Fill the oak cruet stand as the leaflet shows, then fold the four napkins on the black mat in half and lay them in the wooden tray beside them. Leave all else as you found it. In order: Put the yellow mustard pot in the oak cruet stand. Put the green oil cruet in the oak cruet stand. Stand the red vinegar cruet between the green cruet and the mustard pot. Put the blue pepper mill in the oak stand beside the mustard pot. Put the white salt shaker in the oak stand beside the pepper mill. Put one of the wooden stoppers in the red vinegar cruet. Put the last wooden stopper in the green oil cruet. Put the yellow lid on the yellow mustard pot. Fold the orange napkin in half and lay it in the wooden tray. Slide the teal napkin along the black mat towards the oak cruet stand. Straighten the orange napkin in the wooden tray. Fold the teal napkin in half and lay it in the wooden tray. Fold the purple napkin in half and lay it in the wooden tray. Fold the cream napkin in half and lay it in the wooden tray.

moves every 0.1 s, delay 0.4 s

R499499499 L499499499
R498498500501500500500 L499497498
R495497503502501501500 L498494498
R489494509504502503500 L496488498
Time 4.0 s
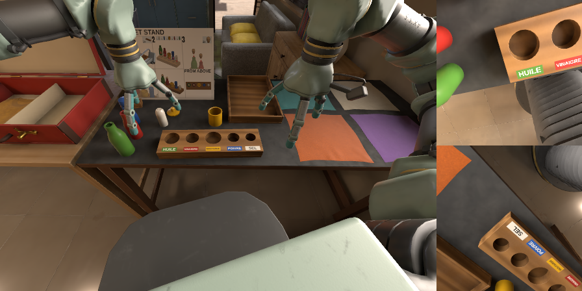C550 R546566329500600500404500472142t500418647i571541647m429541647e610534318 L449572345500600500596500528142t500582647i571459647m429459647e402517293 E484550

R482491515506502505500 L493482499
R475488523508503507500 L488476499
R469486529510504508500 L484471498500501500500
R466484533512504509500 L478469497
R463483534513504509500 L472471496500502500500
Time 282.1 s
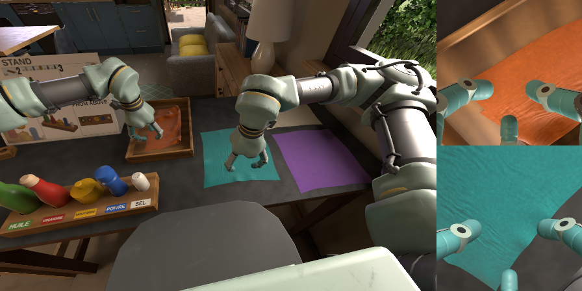C548 R518602323498599512516513402061t500462647i533519647m466519647e589543326 L437606356497598517484482597036t500526646i523487646m477487646e390544295 E490548

L500510497
L500509497500500499500
L500506498
L500505499
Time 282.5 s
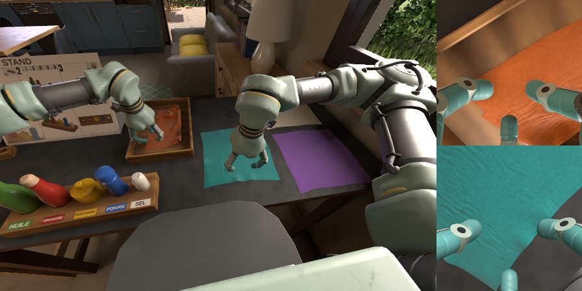C548 R518602323498599512516513402061t500462647i533519647m466519647e589543326 L437609356499598517483483597036t500526646i523487646m477487646e389546295 E490548

hold
L500502499
hold
hold
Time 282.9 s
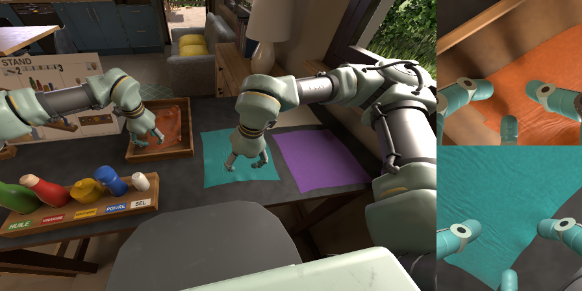C548 R518602323498599512516513402061t500462647i533519647m466519647e589543326 L437612355500599517483483597036t500526646i523487646m477487646e388548294 E490548

Lt500496500i497501500m504502500
L501501499
L503501498t500496500
L504501498t500496501i497501501m503502501
L504501497t500496501i497501501m503502501
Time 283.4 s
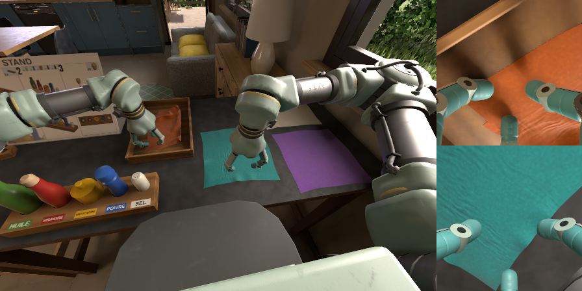C548 R518602323498599513516513402061t500462647i533519647m466519647e589543326 L437613356500599517483483597035t500526646i522488646m478487646e388548294 E490548

L504501498t500496500i497501501m503502501
L504502498i496501500
L503502498t500495498i496502498m504502498
Lt500493497i493503497m506504497
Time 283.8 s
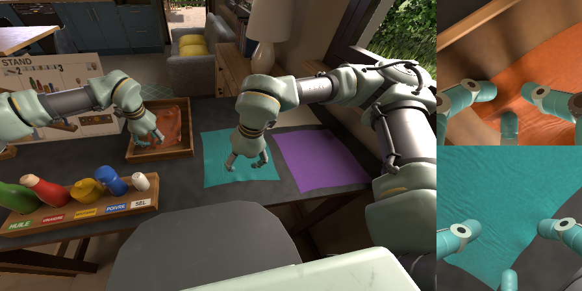C548 R518602323498599512516513402061t500462647i533519647m466519647e589543326 L437613355500599517483483597025t500520647i519490646m483490646e389548295 E490548

Lt500494498
hold
hold
Li500500501m500499501
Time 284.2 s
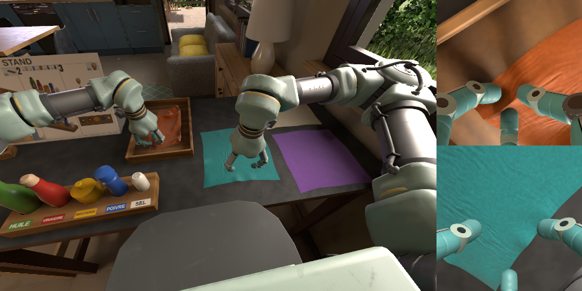C548 R518602323498599512516513402061t500462647i533519647m466519647e589543326 L438613355500599517483483597014t500515645i514492645m487493645e389549295 E490548

Lt500501501i502499501m499499501
Lm498498501
L501499499t500499500i499500500m501500500
L502499498t500497499i498501499m502501499
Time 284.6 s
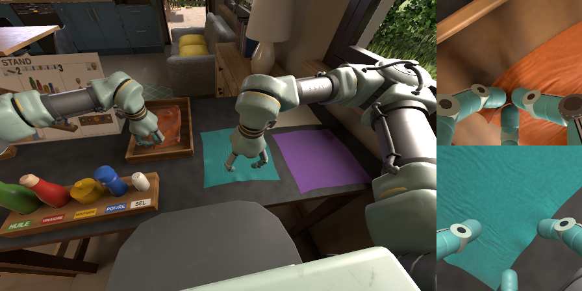C548 R518602323498599512516513402061t500462647i533519647m466519647e589543326 L438613355500599517483483597008t500512645i511494644m490495644e389549295 E490548

Lm503501499
L503499498i498501499
L503499498
L504499498
L504500498
L504500498t500499500i499501500
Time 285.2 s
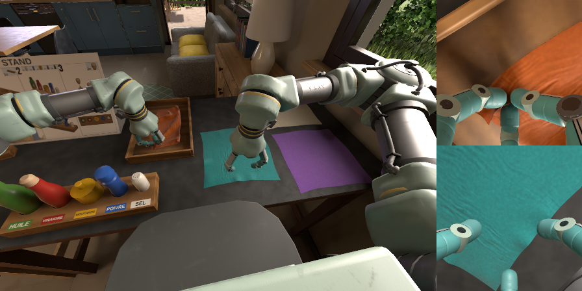C548 R518602323498599512516513402061t500462647i533519647m466519647e589543326 L439614355500599517483483597005t500510644i510494643m492496643e389549295 E490548

L503499498
L502499498
Lm502501500
Li498501500
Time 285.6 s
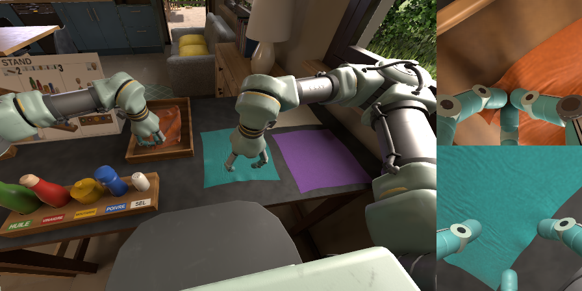C548 R518602323498599512516513402061t500462647i533519647m466519647e589543326 L440614354500598517483483597004t500510644i510494643m492496643e390549295 E490548

hold
Lt500498499
Lt500497499i497501499m503501499
L500499499t500495498i494503497m506503497
L500498499t500494498
L500495499i494503497m507503497
L500492499i494503497m507504497
L500489499t500494497i494503497
L501487500
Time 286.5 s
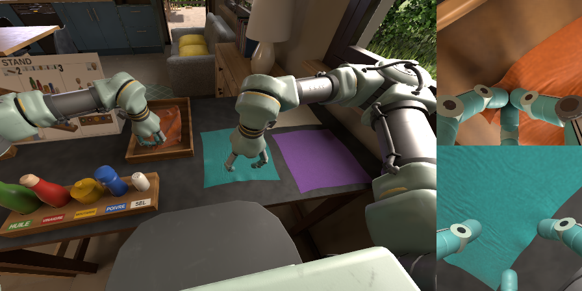C548 R518602323498599512516513402061t500462647i533519647m466519647e589543326 L440613354500599517483483597003t500509645i509496644m492496644e390549295 E490548

L503486500i493503497m508504496
L505486501
L508487502
L510487503t500494497
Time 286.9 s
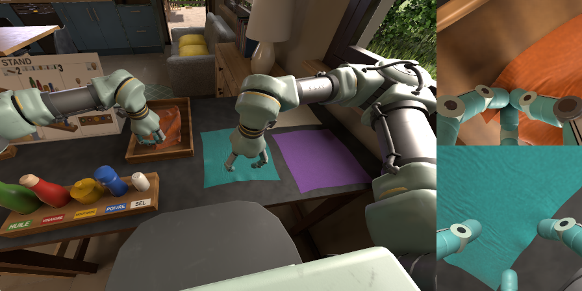C548 R518602323498599512516513402061t500462647i533519647m466519647e589543326 L440611354500599517483483597002t500509645i508496644m492496644e390547295 E490548

L512487504
L512486504
L512486504
L512486503
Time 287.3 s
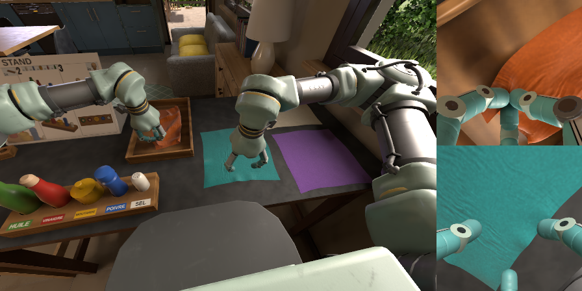C548 R518602323498599512516513402061t500462647i533519647m466519647e589543326 L443607355500599517483483597002t500509645i508496644m492496645e391545296 E490548

L512487503
L512487503
L512487504
L511486504
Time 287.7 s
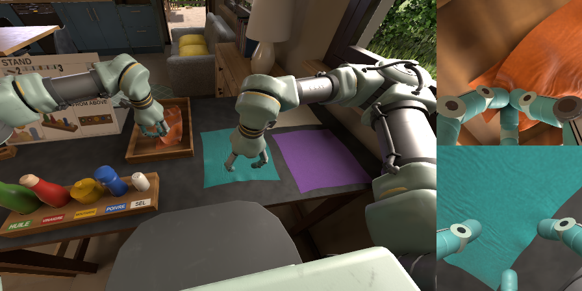C548 R518602323498599512516513402061t500462647i533519647m466519647e589543326 L446603356500599517483483597001t500508645i508496644m492496645e395542298 E490548

L512487503
L511487503
L509489502
L507491502
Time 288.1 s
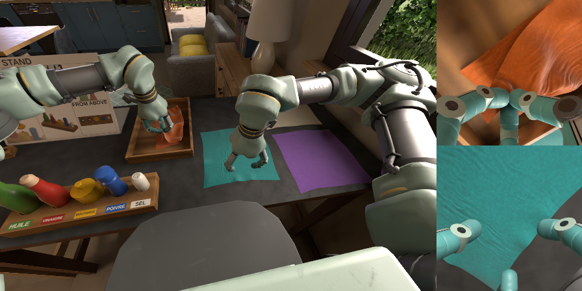C548 R518602323498599512516513402061t500462647i533519647m466519647e589543326 L450599358500599517483483597001t500508645i508496644m492496645e398540300 E490548

hold
hold
hold
hold
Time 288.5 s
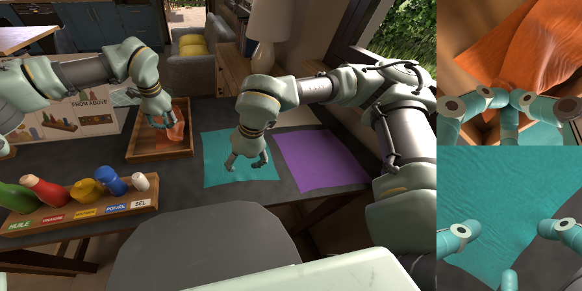C548 R518602323498599512516513402061t500462647i533519647m466519647e588543326 L453596359500599517483483597001t500508645i508496644m492496645e401538302 E490548

hold
hold
L500499499
hold
hold
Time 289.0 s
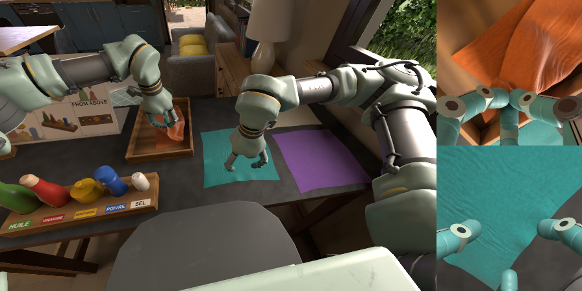C548 R518602323498599512516513402061t500462647i533519647m466519647e588543326 L454595359500599517483483597001t500508645i508496644m492496645e402537302 E490548

L499501499
L499503498
L497507497
L496510496
L495512496
L495514495
L496515495
L496515495
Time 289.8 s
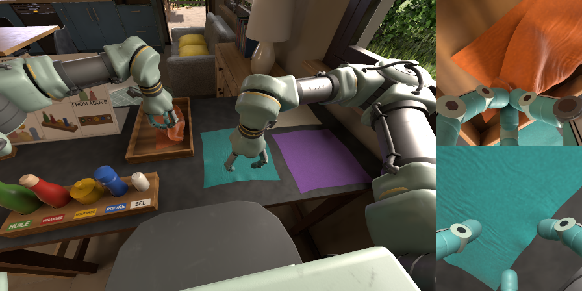C548 R518602323498599512516513402061t500462647i533519647m466519647e588543326 L453597359500599517483483597001t500508645i508496644m492496645e401539302 E490548

L495514495
L494513495
L493513495
L493512495
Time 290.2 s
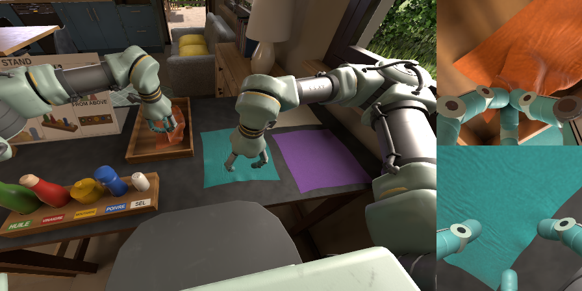C548 R518602323498599512516513402061t500462647i533519647m466519647e589543326 L452602358500599517483483597001t500508645i508496644m492496645e399542301 E490548

L492511495
L493510494
L493510494
L493509495
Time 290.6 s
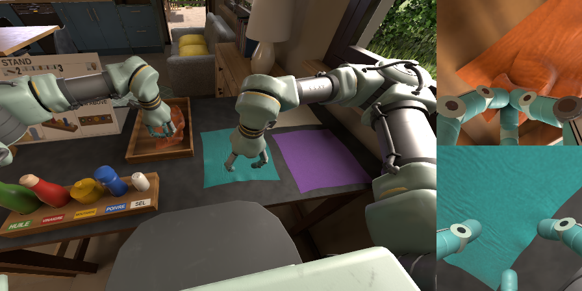C548 R518602323498599512516513402061t500462647i533519647m466519647e588543326 L450607357500599517483483597001t500508645i508496644m492496645e397545300 E490548

L494507496
L496505497
hold
hold
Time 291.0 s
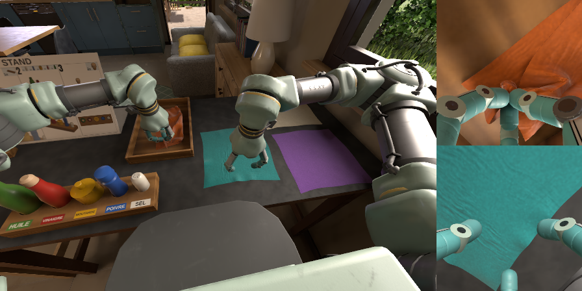C548 R518602323498599512516513402061t500462647i533519647m466519647e589543326 L448610355500599517483483597001t500508645i508496644m492496645e394547299 E490548

hold
hold
hold
L499499499t500499499i498501498m503502498
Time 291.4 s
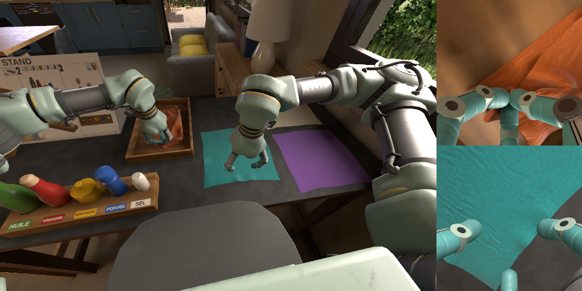C548 R518602323498599512516513402061t500462647i533519647m466519647e589543326 L446612355500598517483483597002t500508645i508496644m492496645e394548298 E490548

Lt500508501i505496501m494497501
Lt500514502i511493502m488493502
Lt500514502i512492503m487492502
Li508495502m491495502
Lt500503500m496498501
Lm498499500
Lm498499500
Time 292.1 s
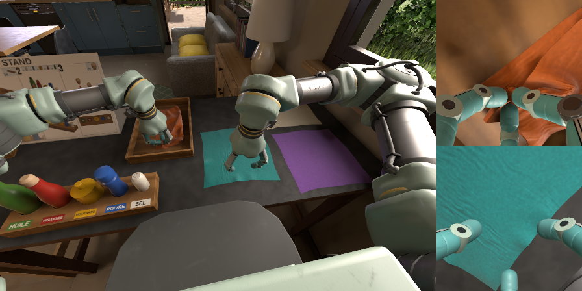C548 R518602323498599512516513402061t500462647i533519647m466519647e589543326 L446613355500599517483483597017t500518646i514492645m486492646e393548298 E490548

Lm498498500
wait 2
Lm499499501
hold
L500498498
hold
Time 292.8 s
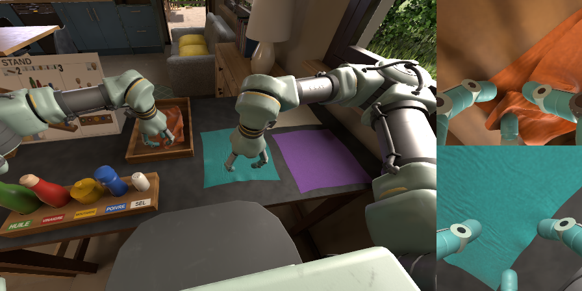C548 R518602323498599512516513402061t500462647i533519647m466519647e589543326 L446612355500599517483483597030t500523647i520489647m480488647e393548298 E490548

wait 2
L500497499
L500494499
L500489499
L500485499m501501500
L500481499
L501479500
L501478502501500500500
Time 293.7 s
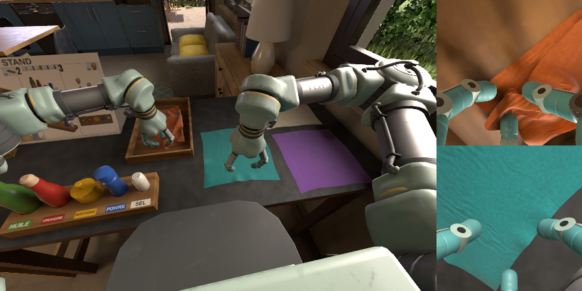C548 R518602323498599512516513402061t500462647i533519647m466519647e589543326 L446612355500599517483483597031t500523647i520489647m479488647e393547298 E490548

L502476505
L503475509
L504473513501500499500
L504472516502500499500
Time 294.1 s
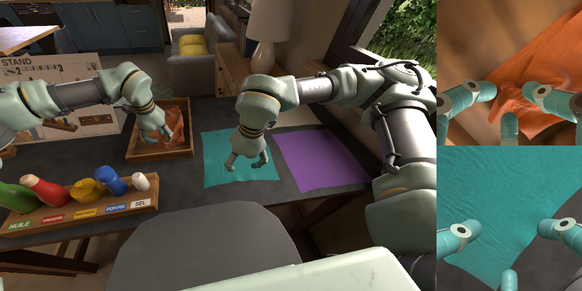C548 R518602323498599512516513402061t500462647i533519647m466519647e589543326 L446606355500598517483483597030t500523647i520489647m480489647e394543298 E490548

L504471516502500499500
L504471517502500499500
L504473516502500499500
L504478513
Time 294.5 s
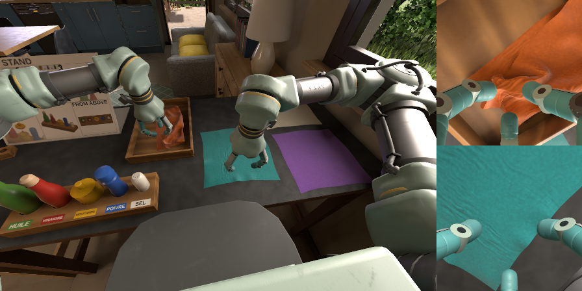C548 R518602323498599512516513402061t500462647i533519647m466519647e589543326 L447598358500598518483482597030t500523647i520489647m480489647e396539299 E490548

L503484509
L502490504501500500500
hold
hold
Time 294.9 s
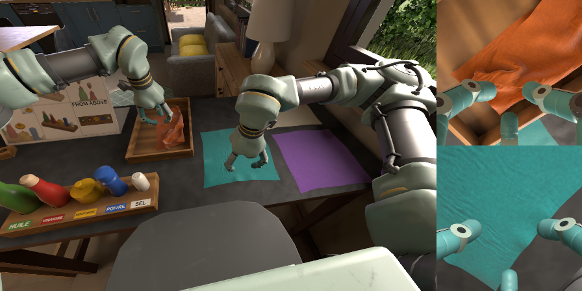C548 R518602323498599512516513402061t500462647i533519647m466519647e589543326 L448590364502598520483480597030t500523647i520489647m480489647e400534300 E490548

hold
hold
L498502501
L497506503500500499500
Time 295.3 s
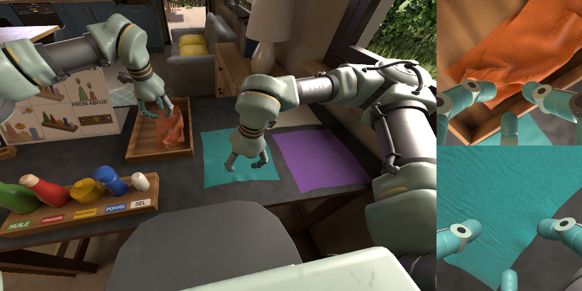C548 R518602323498599512516513402061t500462647i533519647m466519647e588543326 L449587366502598521483480596030t500523647i520489647m480489647e401533301 E490548

L494514507500500498500
L493520510499500497500
L491525513499500497500
L491528514499500497500
L490529514499500497500
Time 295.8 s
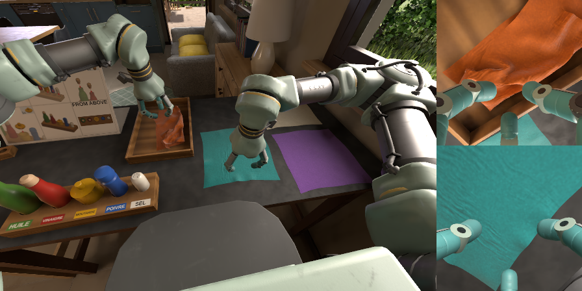C548 R518602323498599512516513402061t500462647i533519647m466519647e588543326 L448588366502598521483480596030t500523647i520489647m480489647e401535301 E490548

L490528514500500496500
L492526512500500497500
L493525509500500498500
L496521505
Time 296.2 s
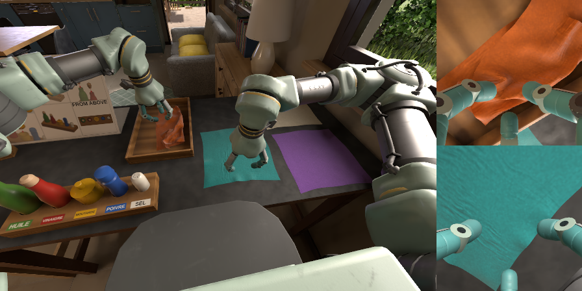C548 R518602323498599512516513402061t500462647i533519647m466519647e589543326 L446596371505598520482482597030t500523647i520489647m480489647e401541302 E490548

L498519502500500499500
L500515500
L500513499
L500509499
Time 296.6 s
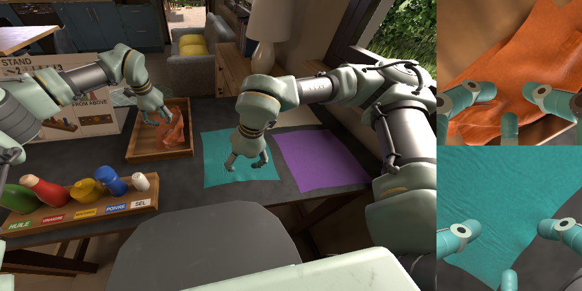C548 R518602323498599512516513402061t500462647i533519647m466519647e589543326 L443605375509598519482483597030t500523647i520489647m480489647e402547303 E490548

L500507499
L500504499
L500502499
L499501498
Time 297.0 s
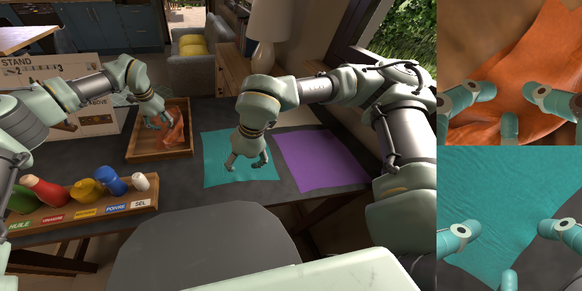C548 R518602323498599512516513402061t500462647i533519647m466519647e589543326 L443611375509598519482483597030t500523647i520489647m480489647e401550303 E490548

L497501498
L494501498
L492500498
L489500497i503499501
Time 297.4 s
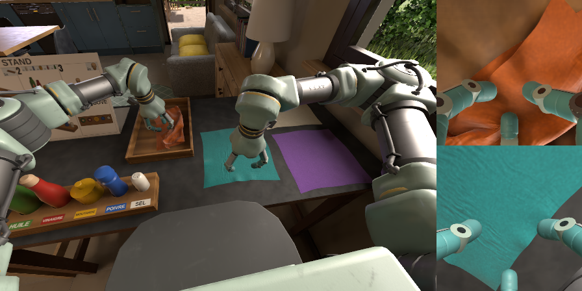C548 R518602323498599513516513402061t500462647i533519647m466519647e589543326 L443612376509598519482483597029t500523647i519489646m480489647e402551303 E490548

L488500497
L487499496i505498502
L488499497
L488499497
